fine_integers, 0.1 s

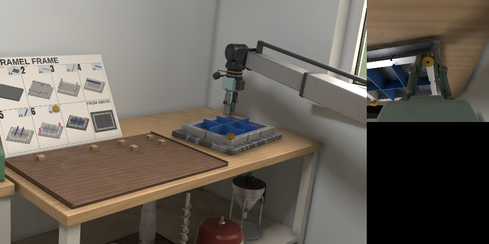R 1054 -280 67, 1 -1 -100, -1 -100 1, 26. Base. Camera -150 1242 521, 67 -70 -26, -70 -70 9
105413,-28024,6750,31307,-214,166,2641,0,0,0

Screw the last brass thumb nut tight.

105420,-28024,6770,31306,-215,165,3657,0,-1,-2
